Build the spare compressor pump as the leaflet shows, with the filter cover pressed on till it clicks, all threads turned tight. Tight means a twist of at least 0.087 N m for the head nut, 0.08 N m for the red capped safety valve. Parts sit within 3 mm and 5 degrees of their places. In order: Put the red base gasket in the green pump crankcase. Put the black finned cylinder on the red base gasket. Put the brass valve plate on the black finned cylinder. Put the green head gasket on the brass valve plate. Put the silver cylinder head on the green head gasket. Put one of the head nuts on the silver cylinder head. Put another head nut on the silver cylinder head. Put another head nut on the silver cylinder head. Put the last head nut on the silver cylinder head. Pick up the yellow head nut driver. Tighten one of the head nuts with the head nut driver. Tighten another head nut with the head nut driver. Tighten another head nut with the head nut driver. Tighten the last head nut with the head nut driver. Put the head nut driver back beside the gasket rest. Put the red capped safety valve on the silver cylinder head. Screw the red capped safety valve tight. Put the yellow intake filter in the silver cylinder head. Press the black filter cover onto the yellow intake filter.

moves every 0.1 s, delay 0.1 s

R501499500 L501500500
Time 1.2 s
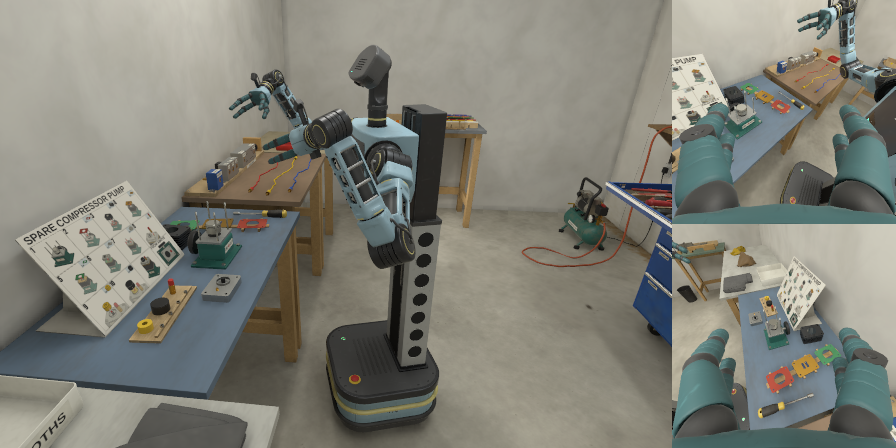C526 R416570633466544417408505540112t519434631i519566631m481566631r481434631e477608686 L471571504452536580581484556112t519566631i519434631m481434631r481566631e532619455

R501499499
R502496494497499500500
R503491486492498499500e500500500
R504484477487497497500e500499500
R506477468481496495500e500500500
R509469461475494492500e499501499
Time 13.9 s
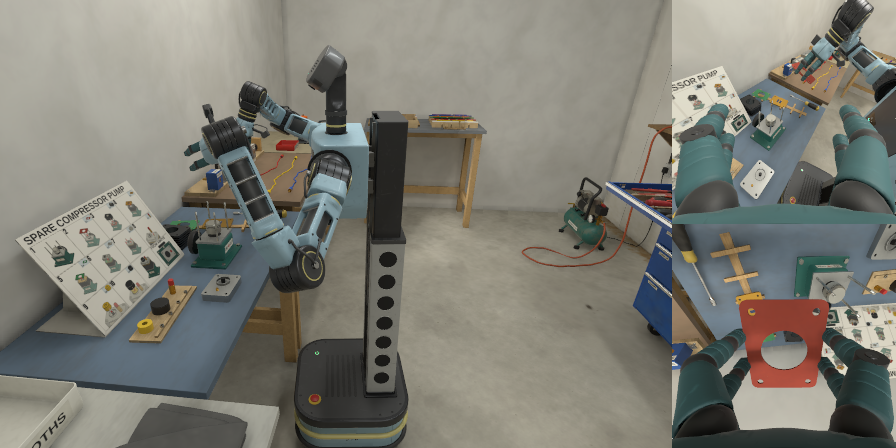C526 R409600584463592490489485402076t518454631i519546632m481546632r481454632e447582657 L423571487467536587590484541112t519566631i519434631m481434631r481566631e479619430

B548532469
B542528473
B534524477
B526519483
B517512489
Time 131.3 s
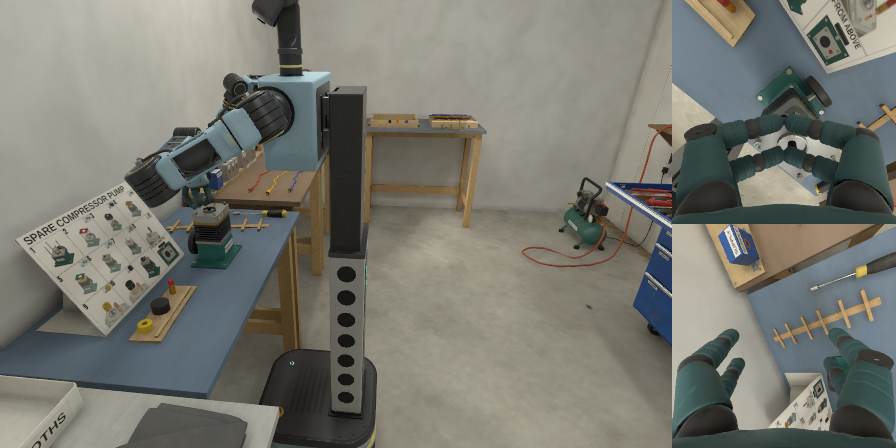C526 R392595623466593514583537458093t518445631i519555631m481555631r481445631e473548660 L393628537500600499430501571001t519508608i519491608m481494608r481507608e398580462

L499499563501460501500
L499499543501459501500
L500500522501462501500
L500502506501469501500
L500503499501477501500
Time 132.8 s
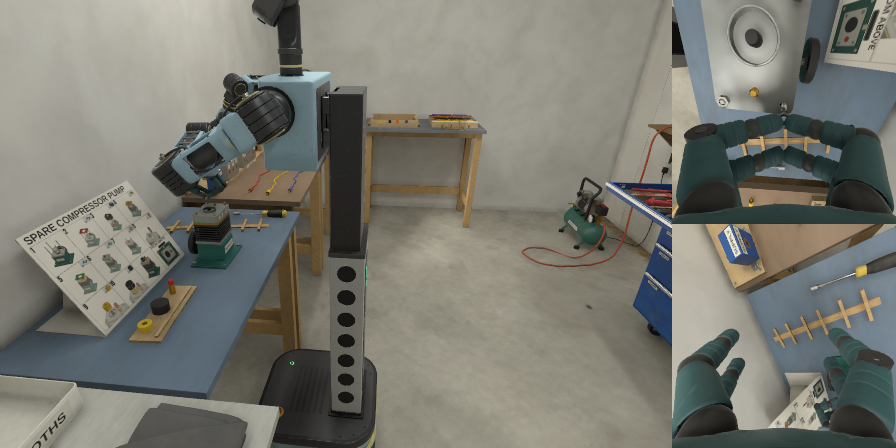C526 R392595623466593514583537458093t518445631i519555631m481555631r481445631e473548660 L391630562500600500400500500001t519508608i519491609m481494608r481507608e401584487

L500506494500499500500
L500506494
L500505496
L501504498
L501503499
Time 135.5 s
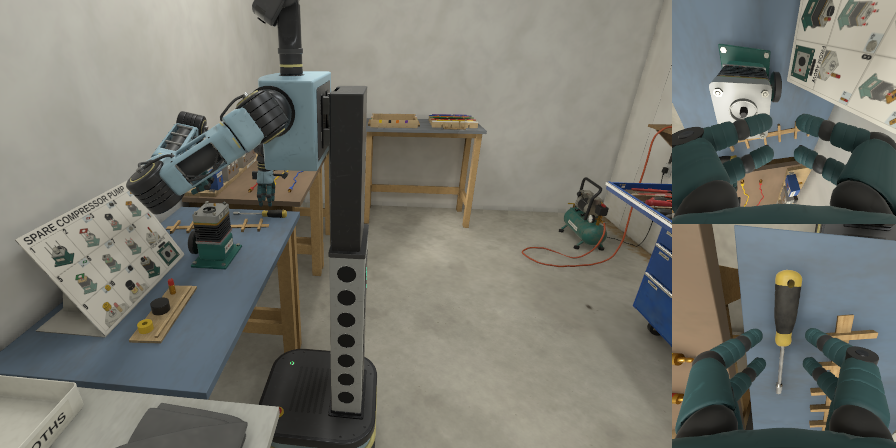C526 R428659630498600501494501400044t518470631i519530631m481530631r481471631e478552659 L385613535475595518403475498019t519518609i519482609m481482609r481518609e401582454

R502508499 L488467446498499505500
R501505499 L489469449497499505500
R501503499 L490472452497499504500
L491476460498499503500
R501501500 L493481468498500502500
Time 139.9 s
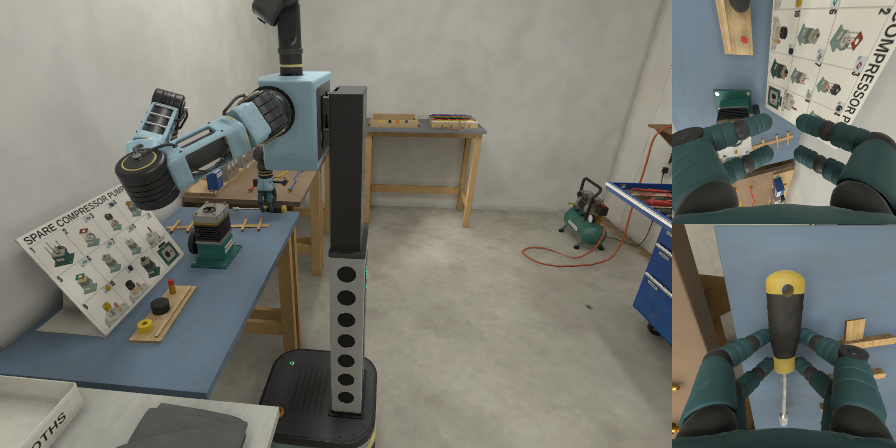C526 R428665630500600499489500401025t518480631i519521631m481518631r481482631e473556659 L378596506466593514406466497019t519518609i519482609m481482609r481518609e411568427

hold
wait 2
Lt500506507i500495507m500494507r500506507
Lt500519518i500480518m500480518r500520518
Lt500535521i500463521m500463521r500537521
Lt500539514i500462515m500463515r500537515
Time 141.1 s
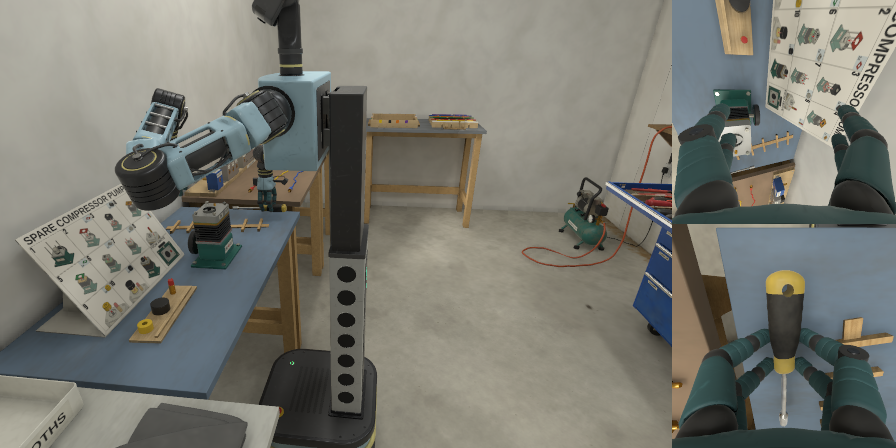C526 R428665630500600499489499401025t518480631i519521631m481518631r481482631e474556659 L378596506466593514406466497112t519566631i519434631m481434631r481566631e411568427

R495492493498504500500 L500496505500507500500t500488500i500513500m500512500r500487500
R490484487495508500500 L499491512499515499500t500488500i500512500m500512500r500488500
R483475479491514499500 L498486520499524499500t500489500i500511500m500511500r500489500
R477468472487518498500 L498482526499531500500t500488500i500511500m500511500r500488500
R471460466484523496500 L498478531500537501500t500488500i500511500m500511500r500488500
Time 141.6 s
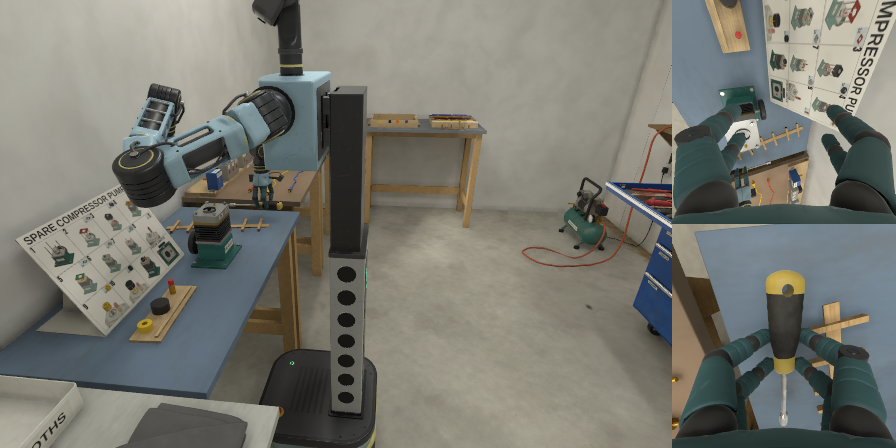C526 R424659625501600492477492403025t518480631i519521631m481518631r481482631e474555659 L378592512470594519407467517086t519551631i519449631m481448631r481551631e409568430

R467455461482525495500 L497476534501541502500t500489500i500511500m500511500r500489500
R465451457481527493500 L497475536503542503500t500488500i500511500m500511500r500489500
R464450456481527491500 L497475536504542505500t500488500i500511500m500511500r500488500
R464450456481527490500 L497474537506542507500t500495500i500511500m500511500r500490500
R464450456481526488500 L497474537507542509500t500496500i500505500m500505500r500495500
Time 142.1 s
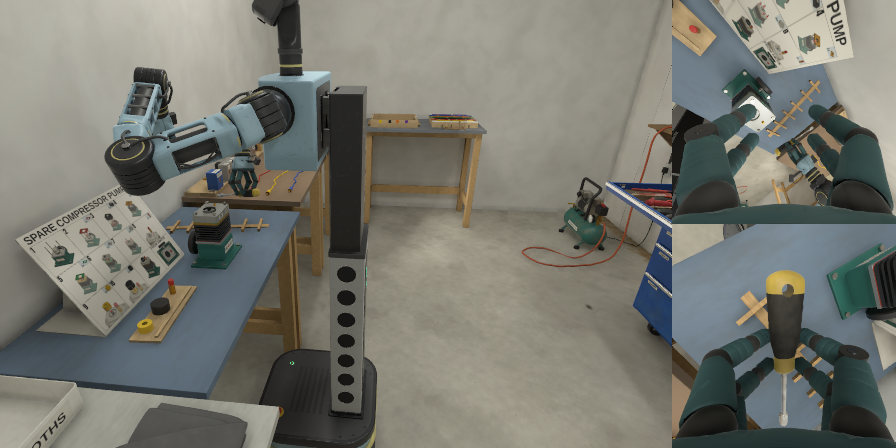C526 R409638607502594465440473425025t518480631i519521631m481518631r481482631e470555659 L376582528485592536437463568050t519532631i519465631m481465631r481534631e401566440

R464450455481525487500 L497474537508539510500i500504500m500505500r500497500
R463450455481524486500e469504495 L497476535508535510500t500493498i500508498m500508498r500491498
R463450455482523485500e466502493 L497480529507529509500t500499500i500502500m500502500r500498500
R463450456482521484500 L499484522506523507500
R464450455483520483500 L500490512504514505500
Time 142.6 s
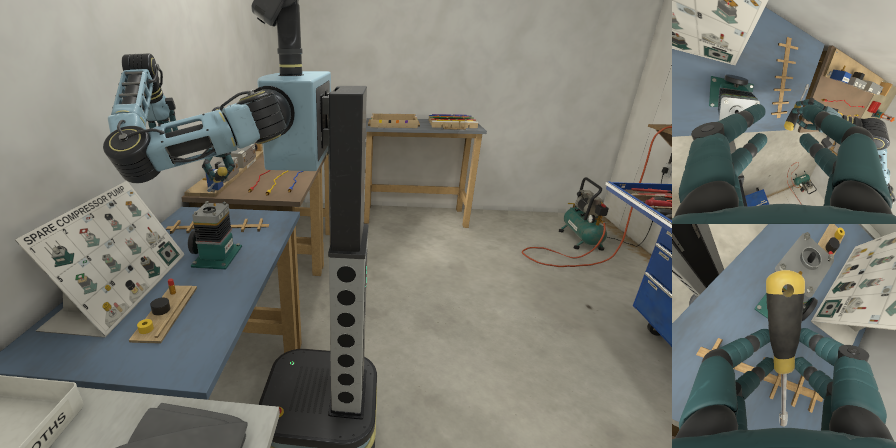C526 R392616586503580439412474461025t518480631i519521631m481518631r481482631e457557657 L374571544497586551487449585039t519528631i519472631m481472631r481527631e395563452

R465451456483518482500 L501497506i500499500m500499500
R469455459485516483500 L501507505r500501500
R472461464487514485500 L501516509
R478468471490511488500 L501522513
R483476478492508491500 L501524515
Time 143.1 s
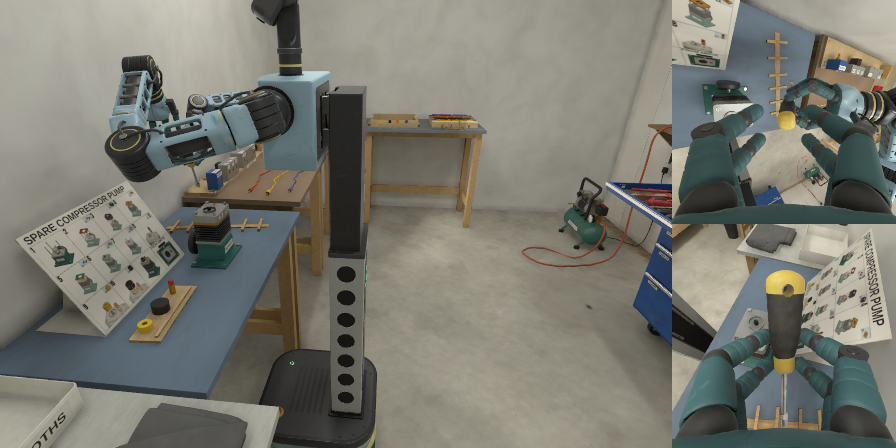C526 R377596568505563422401494489025t518480631i519521631m481518631r481482631e442558651 L374573549499585553496447585042t519529631i519471631m481471631r481529631e394564456

R490485487495505495500 L501521513
L502517510
L502509505
hold
Rt500520492m500471484
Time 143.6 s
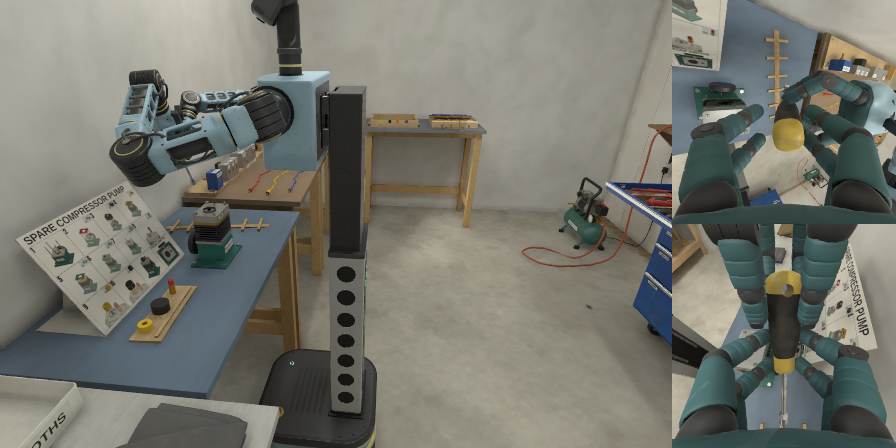C526 R373591564504558418400500495025t518480631i519521631m481518631r481482631e437558649 L374581554499585553496447585042t519529631i519471631m481471631r481529631e394567459

L501500499
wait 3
R502499499
hold
R502500498
hold
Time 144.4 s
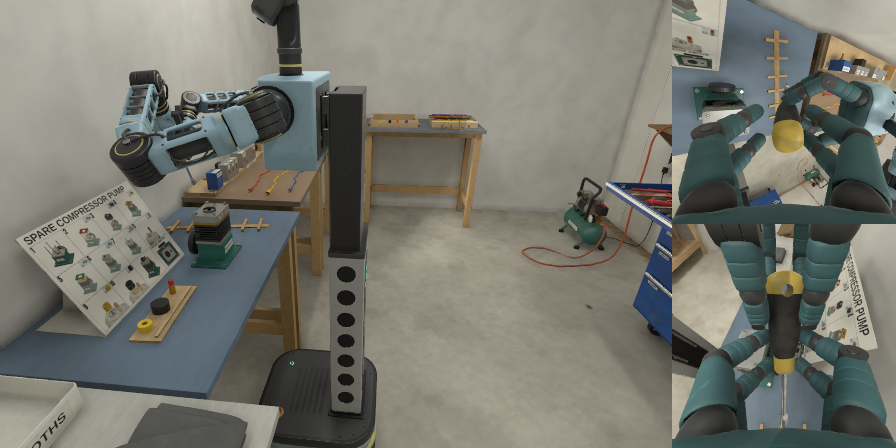C526 R374591564504558418400500495025t518480631i519521631m481518631r481482631e437558649 L374581554499585553496447585042t519529631i519471631m481471631r481529631e394567459

hold
hold
Lt500495500i500505500m500505500r500495500
hold
Lt500494500i500505500m500505500r500494500
Lt500494500i500505500m500505500r500494500
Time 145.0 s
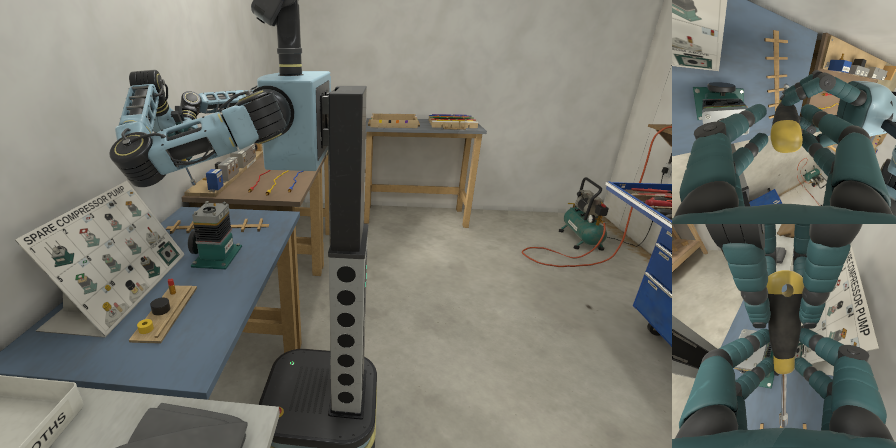C526 R374591564504558418400500495025t518480631i519521631m481518631r481482631e437558649 L374581554499585553496447585034t519525631i519475631m481475631r481525631e394567459

Lt500494500i500505500m500505500r500494500
Lt500494500i500505500m500505500r500494500
Lt500494500i500505500m500505500r500494500
Lt500499500i500505500m500505500r500494500
Li500505500m500505500r500494500
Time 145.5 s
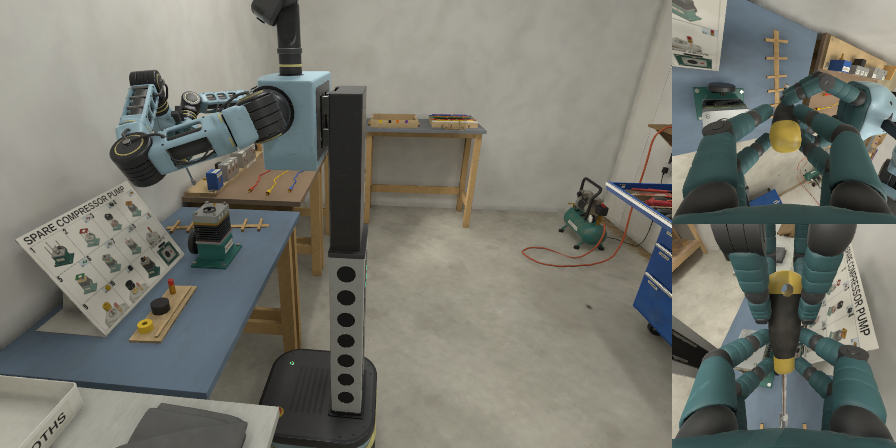C526 R374591563504558418400500495025t518480631i519521631m481518631r481482631e437558649 L374581554499585553496447585019t519517632i519482631m481482631r481517631e394567459

Li500505500m500505500r500500499
Li500505500m500505500
Li500505500m500505500
Lt500495498i500505498m500504498r500491497
Lt500489496i500512495m500511495r500482494
Lt500484493i500519490m500519490r500475489
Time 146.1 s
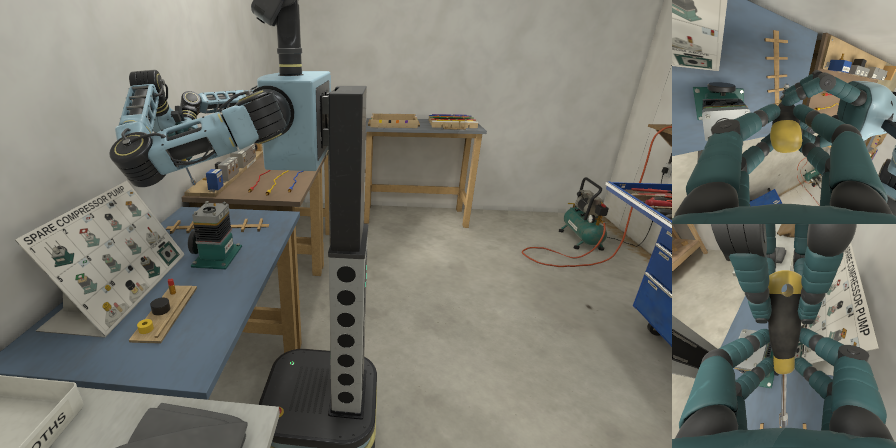C526 R374591564504558418400500495025t518480631i519521631m481518631r481482631e437558649 L374581554499585553496447585012t519516631i519488631m481488631r481516631e394567459

Li500520489m500520489r500476489
Lm500519490
Li500519490
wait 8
Rt500510497i500483494m500485494r500515494
Rt500499500i500499500m500499500r500499500
Rt500498500i500502500m500502500r500498500
Rt500497500i500504500m500504500r500497500
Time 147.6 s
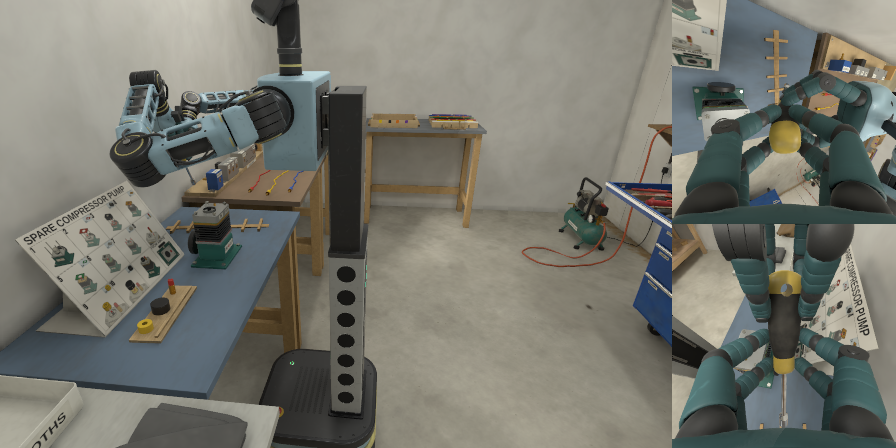C526 R374591563504558418400499495027t518479631i519522631m481519631r481481631e437558649 L374581554499585553496447585007t519512629i519490630m481490630r481514631e394567459

Rt500491500i500510500m500511500r500489500
Ri500510500m500511500
Ri500505500m500508500
Rt500498500m500503500r500497500
hold
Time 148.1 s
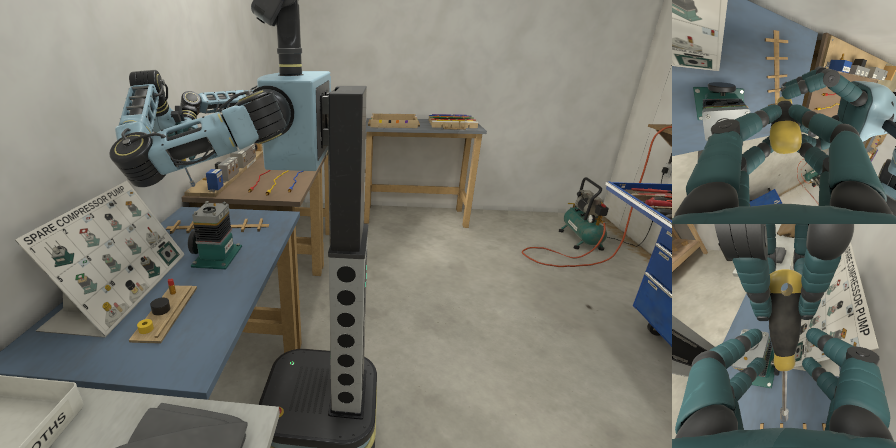C526 R374591564504558418400500495046t518469631i519532631m481530631r481470631e437558649 L374581554499585553496447585006t519512629i519490630m481490630r481513630e394567459

hold
R501499500
R501498500
R501497503
R501494506
R501491511
R501487516
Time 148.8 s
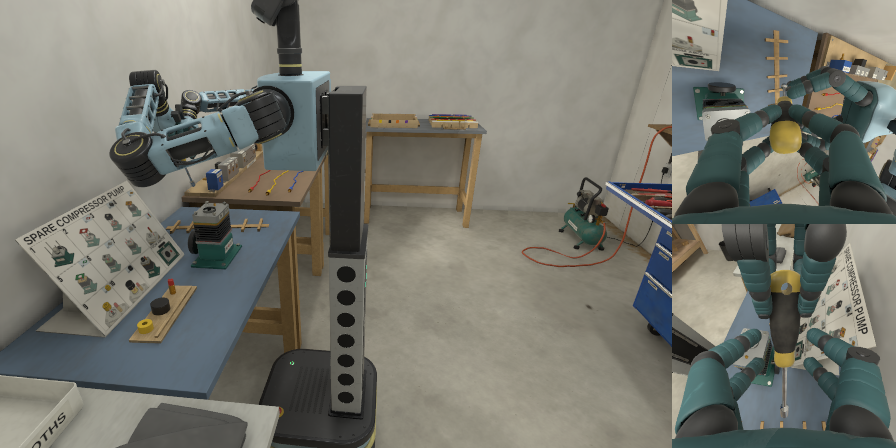C526 R374590565504558418400500495046t518469631i519531631m481531631r481469631e437558649 L374581554499585553496447585006t519512629i519490630m481490630r481513630e394567459

R500484520 L502499499500496497500
R500482523e505492504 L502498500498490493500
R503486524504500501500e509490506 L503498501496481488500
R507494526512502504500e513487508 L503497501493473483500
R511501528519503508500e519486510 L504497502492466479500
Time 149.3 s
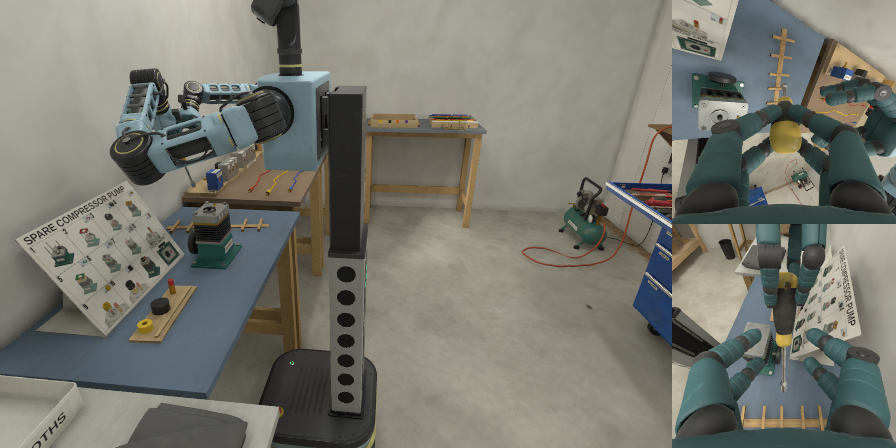C526 R374584575503560420400499495046t518469631i519531631m481531631r481469631e441555652 L374581554500587550477451584006t519512629i519490630m481490630r481513630e393567460

R515505530525504510500 L505496502490461477500
R516507532527505511500 L505496502489458477500
R517507533528505511500 L505496502489457478500
R517507534528505511500 L504496502488456480500
R517508535528505511500 L504497502488455481500
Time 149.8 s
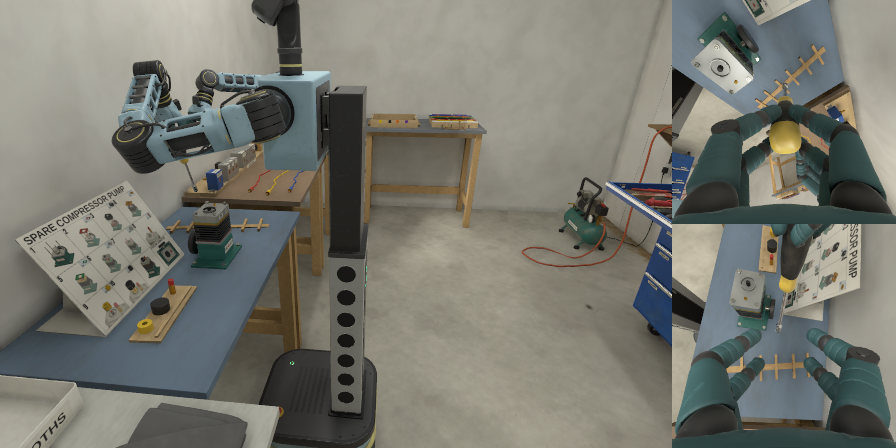C526 R379587591486585449401483499046t518469631i519531631m481531631r481469631e452549656 L376580556504593537419482556006t519512629i519490630m481490630r481513630e391563468

R517509537528505511500 L504496502487454482500e496481518
R519510540529505510500 L505497502487454483500e496475515
R520511543528505508500 L504496502486454485500e497472514
R521511544527505507500 L505496502486453487500e498470513
R520510541524504505500 L505496502485453488500e500475514
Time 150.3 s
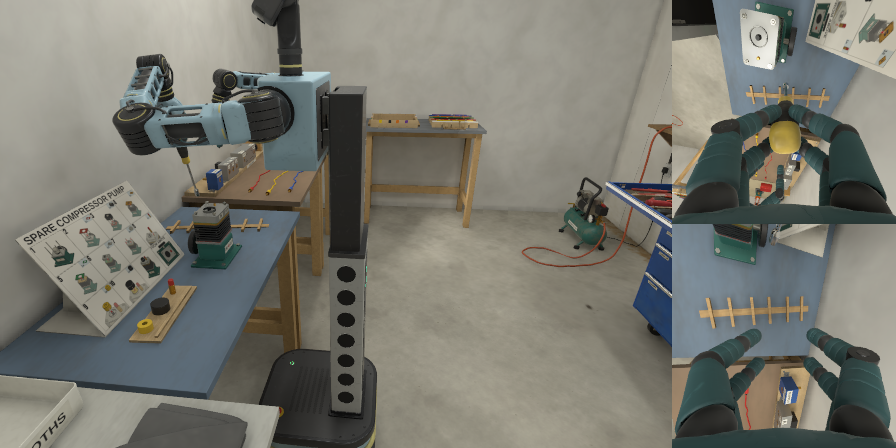C526 R387592610469595490405469497046t518469631i519531631m481531631r481469631e465548659 L377579557509597521401512489006t519512629i519490630m481490630r481513630e390554475

R517509535520503503500 L504496502485453490500e501474517
R512506525514502501500 L504496503485453491500e503475516
R507504513508501500500 L504497503485453493500e504473516
L504497502485455494500e505474517
L504496501486459496500e506472516
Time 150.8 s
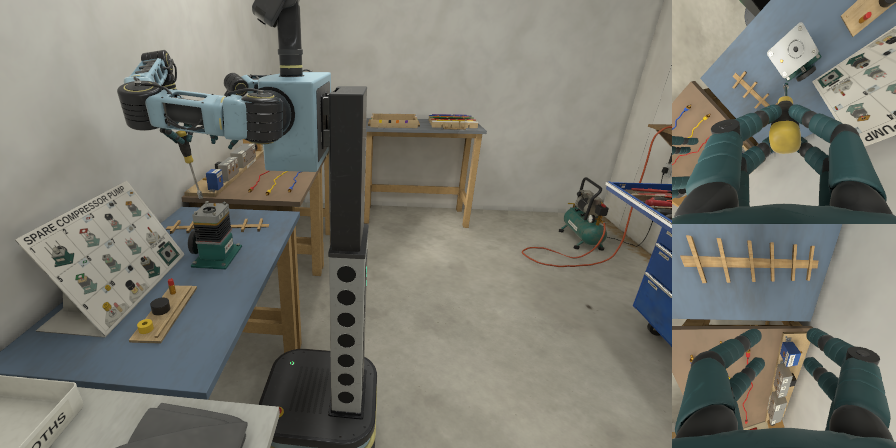C526 R392595624465593513406466492046t518469631i519531631m481531631r481469631e474548660 L379578558514599506437513423006t519512629i519490630m481490630r481513630e390542482

L504497501488466498500e506476516
L504497501490474499500e507479513
L502499500493482499500e506485509
L501501499
L501503498
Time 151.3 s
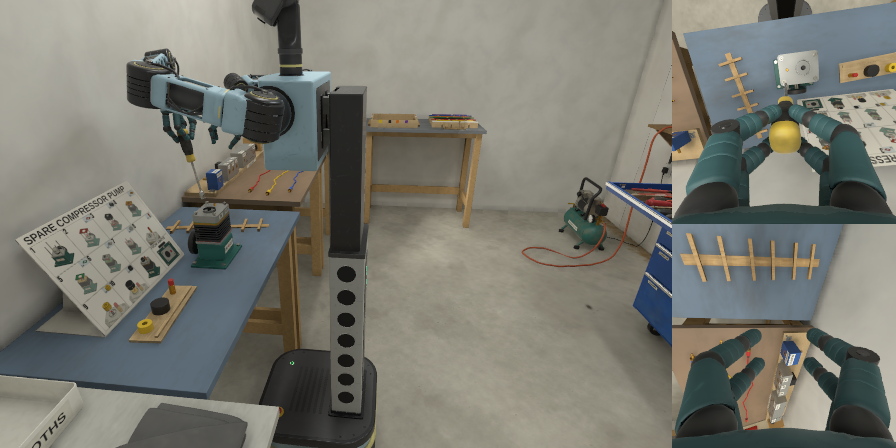C526 R392595624465593514406466492046t518469631i519531631m481531631r481469631e474548660 L380577559517598496477500403006t519512629i519490630m481490630r481513630e393532488

L501503498
L501503498
hold
hold
L502500499
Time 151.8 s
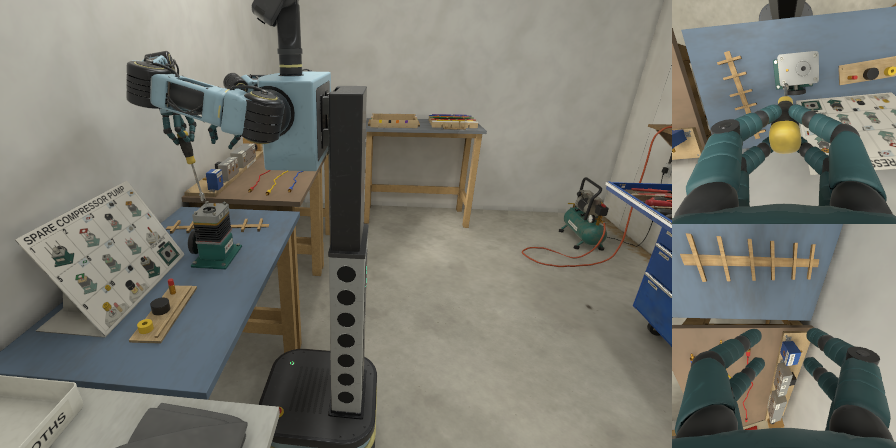C526 R392595624465593514406466492046t518469631i519531631m481531631r481469631e474548660 L380579559517598496478500402006t519512629i519490630m481490630r481513630e393532488

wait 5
L501499498
hold
hold
L504499498502499500500
L506499497
L507499497502499500500
L506499497
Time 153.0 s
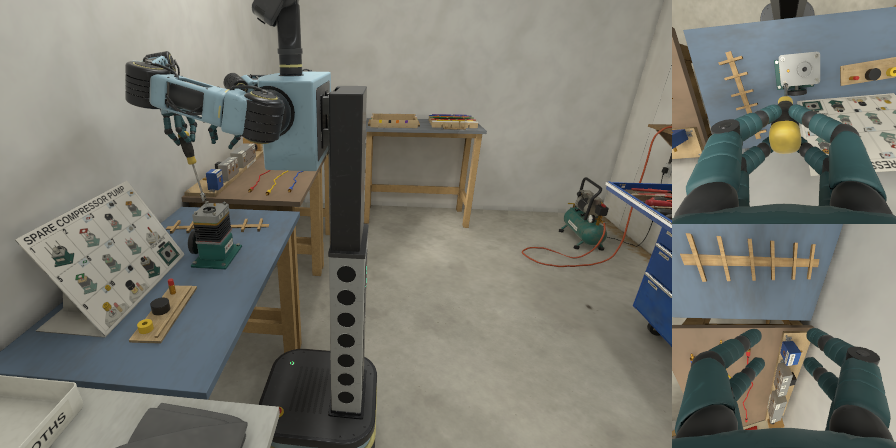C526 R392595624465593514406466492046t518469631i519531631m481531631r481469631e474548660 L381579559517598498479501402006t519512629i519490630m481490630r481513630e393532487

L504500498
L503502498
L502503499
hold
L501502498
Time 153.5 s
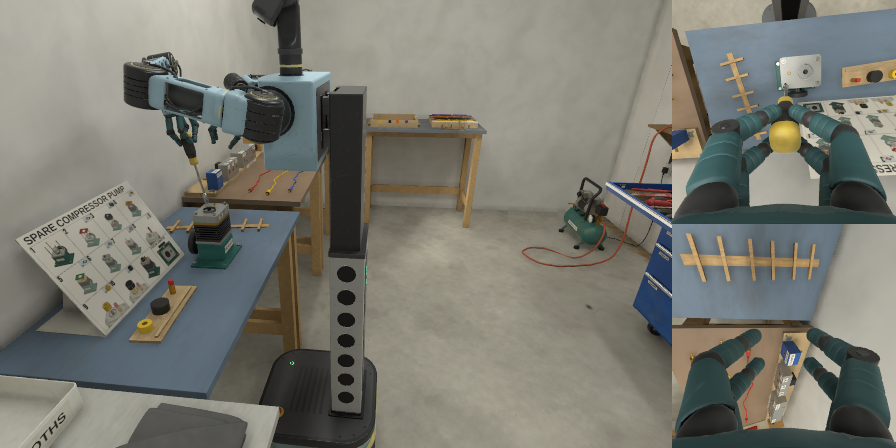C526 R392595624465593514406466492046t518469631i519531631m481531631r481469631e474548660 L382580559517599498479502402006t519512629i519490630m481490630r481513630e392532485

hold
L502501498
hold
L502501499500500499500
L502500499500502498500
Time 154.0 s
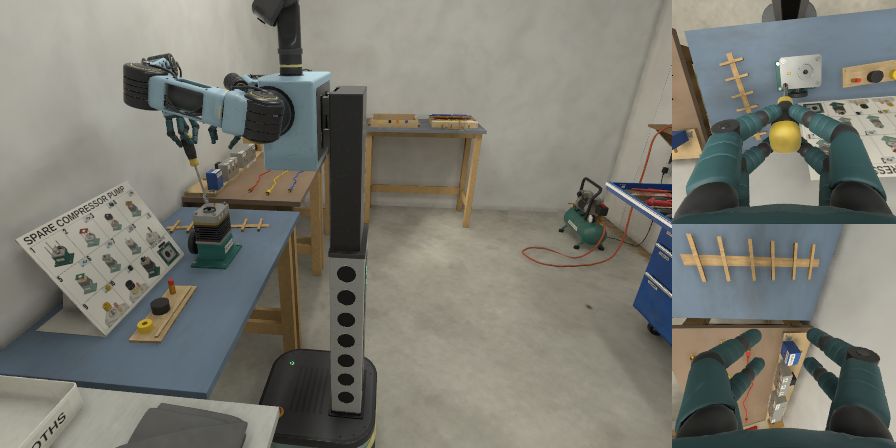C526 R392595623465593514406466492046t518469631i519531631m481531631r481469631e474548660 L382580559517599498479502402006t519512629i519490630m481490630r481513630e392532485

L502501498502513498500
L502501498505526498500
L502501498507537498500
L502500498508542498500
L503500498509545499500
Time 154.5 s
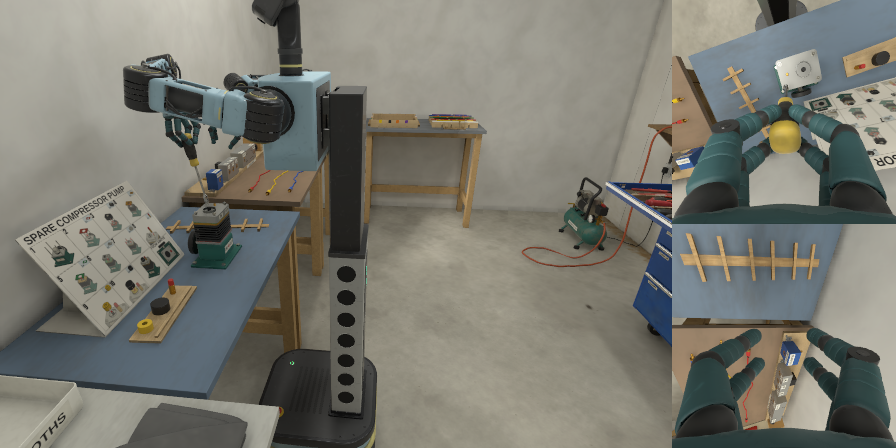C526 R392595624465593514406466492046t518469631i519531631m481531631r481469631e474548660 L383580559519598498455507411006t519512629i519490630m481490630r481513630e392534486

L505500497509546499500
L507499497509547500500
L507499496509549501500
L507499497509549501500
L506499497508550501500
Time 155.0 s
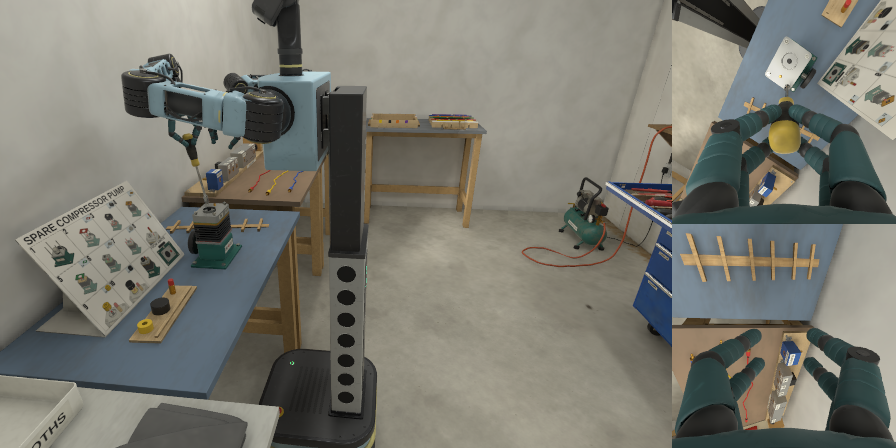C526 R392595624465593514406466492046t518469631i519531631m481531631r481469631e474548660 L384580558518598498408516464006t519512629i519490630m481490630r481513630e391536485

L506499497508551501500
L506499497507552501500
L506499497507552501500
L506499497507552502500
L506498497507553502500e500497498
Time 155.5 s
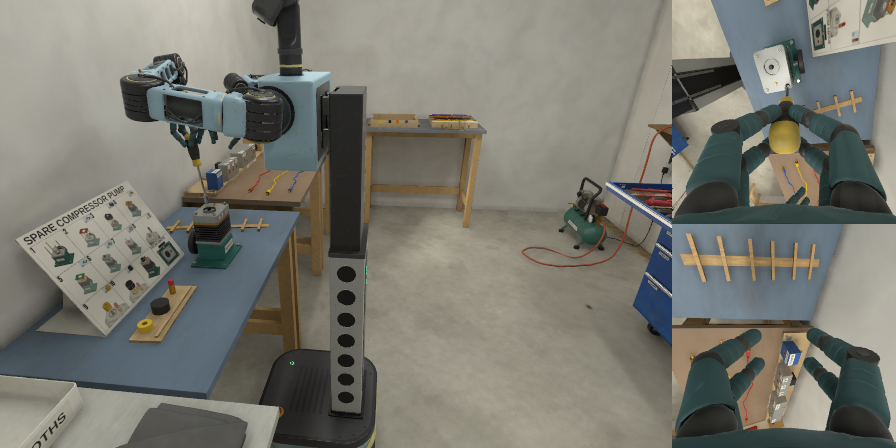C526 R392595624465593514406466492046t518469631i519531631m481531631r481469631e474548660 L386580557515599497411514543006t519512629i519490630m481490630r481513630e391538484

L506499497506555502500e501493497
L506499497505556502500
L506499497505558502500
L505499497505559502500
L505499497505560502500
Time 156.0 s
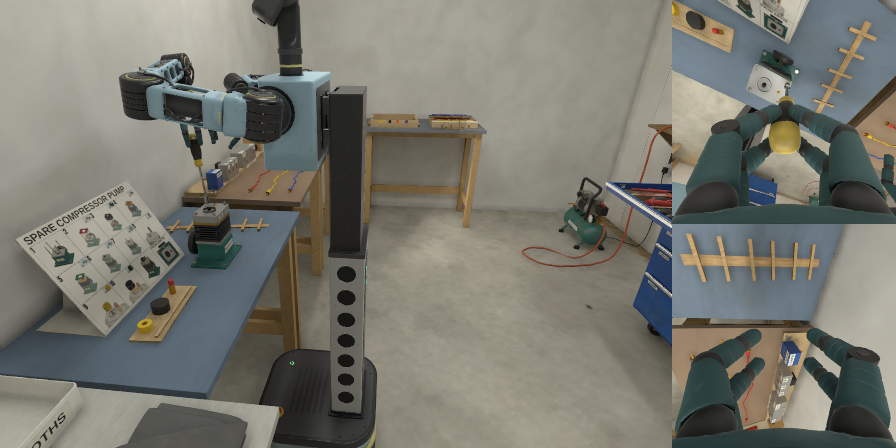C526 R392595624465593514406466492046t518469631i519531631m481531631r481469631e474548660 L388580557509600496474506597006t519512629i519490630m481490630r481513630e391537483

L505499497504562502500
L506499498503563503500
L506500498502564503500e500497498
L506500499502564503500e501491498
L505500498502565502500
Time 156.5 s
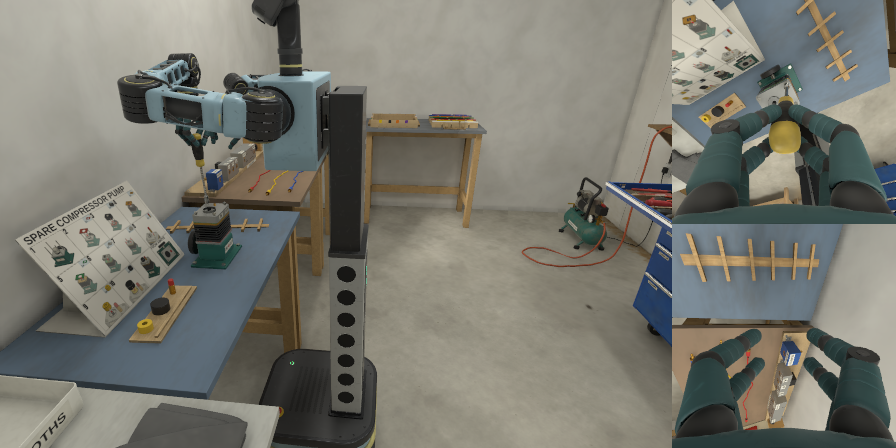C526 R392595623465593514406466492046t518469631i519531631m481531631r481469631e474548660 L390580556501600497565501576006t519512629i519490630m481490630r481513630e391538482

L503500499501566501500
L501499499500567500500
L500500499500567500500
L501500499500567500500
L502501499500567500500
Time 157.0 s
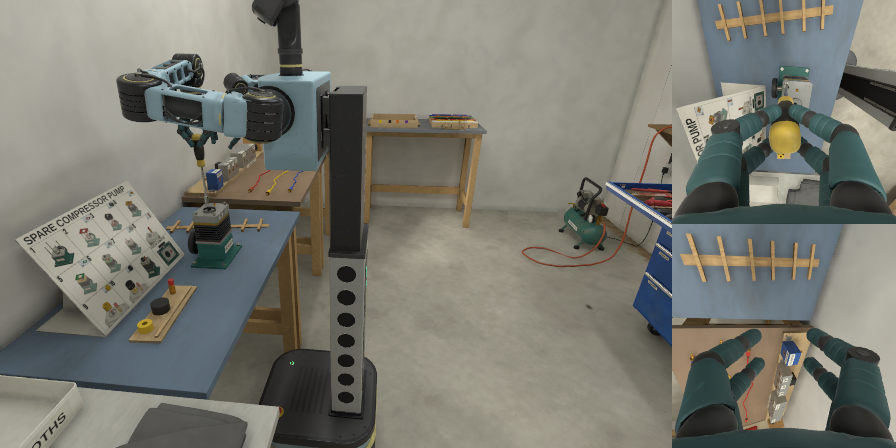C526 R392595624465593514406466492046t518469631i519531631m481531631r481469631e474548660 L391580556498600500599502484006t519512629i519490630m481490630r481513630e391538481

L502501499500568500500
L502501499500565500500
L501500499500546500500
L501500499500523500500
hold
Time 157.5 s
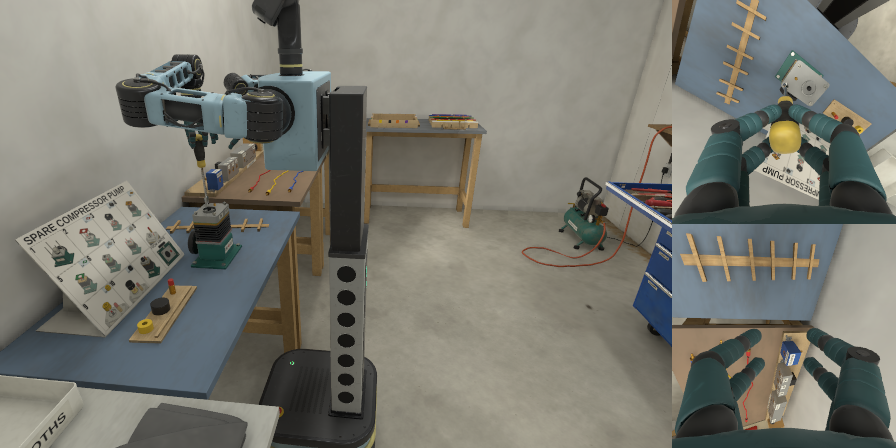C526 R392595624465593514406466492046t518469631i519531631m481531631r481469631e474548660 L391581557499600502542502409006t519512629i519490630m481490630r481513630e390541480

hold
hold
L501500498499500499500t500492497i500514494m500514494r500483493
L501502498t500497499i500505498m500505498r500494498
L501504498499500499500t500501500i500499500m500499500r500501500
L502506498499498499500t500503500i500497500m500497500r500503500
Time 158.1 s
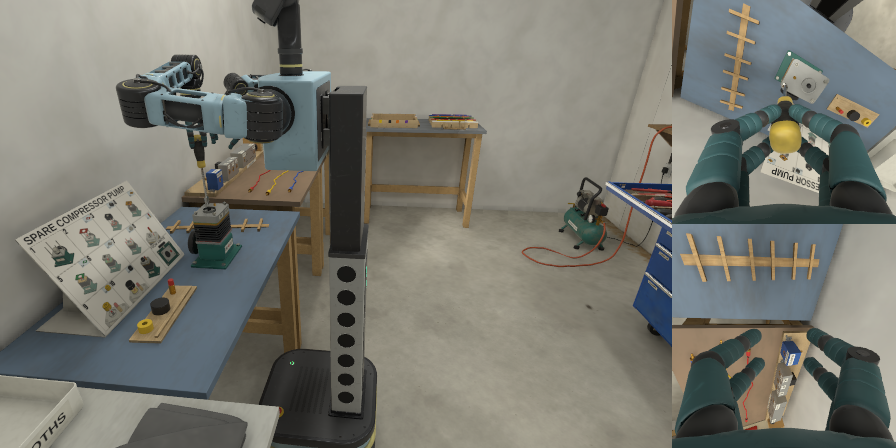C526 R392595624465593514406466492046t518469631i519531631m481531631r481469631e474548660 L391581557500600501536501407007t520513629i519489630m481489630r481514631e390541481

L502509497499492500500t500505500i500495500m500495500r500505500
L501512498500484500500t499509501i500489501m500490501r500508500
L500511498500473500500t499510501i500489500m500489501r500507500
L501508499500462500500t499504501i500494500m500493501r500504500
L501505498500450500500i500498500m500497500
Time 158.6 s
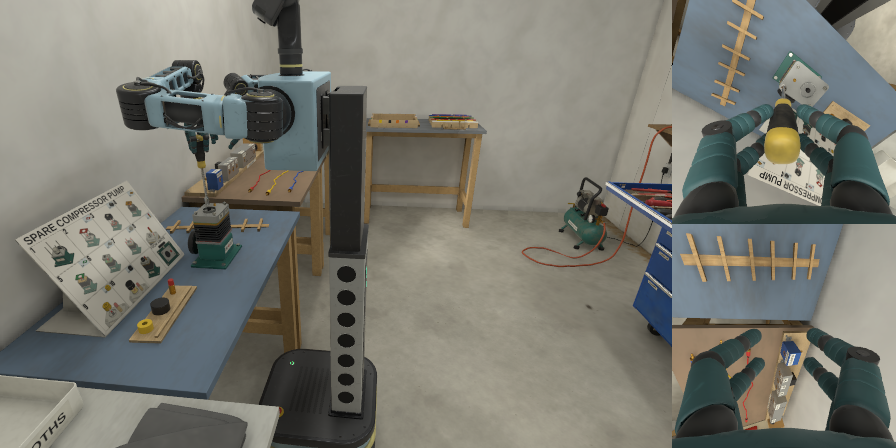C526 R392595624465593514406466492046t518469631i519531631m481531631r481469631e474548660 L391585556500600500552500414027t519522630i519479631m481480631r481521631e390542481

L502502499500440500500
L501500499500434500500
L501500499500431500500
L501500498500431500500
L501499498500431500500
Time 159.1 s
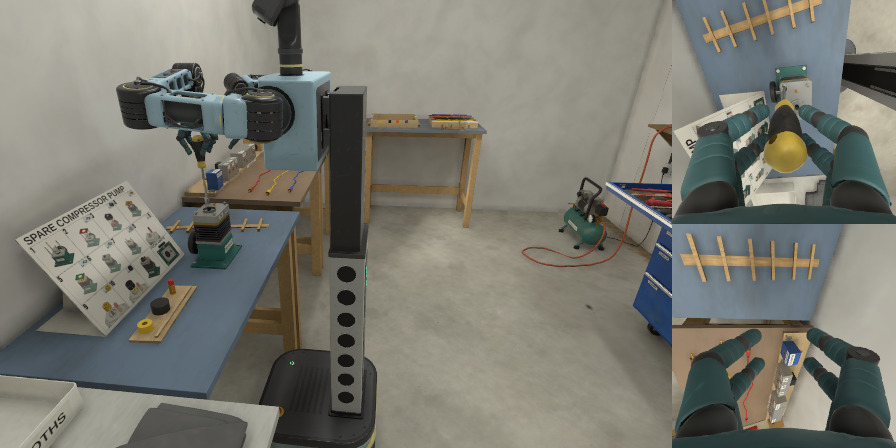C526 R392595624465593514406466492046t518469631i519531631m481531631r481469631e474548660 L391586556500600500599500488029t518523631i519477631m481477631r481523631e390542481

L501499498500431501500
L501499499500431501500
L501500499500431501500
L501499499500431500500
L501499499501431500500
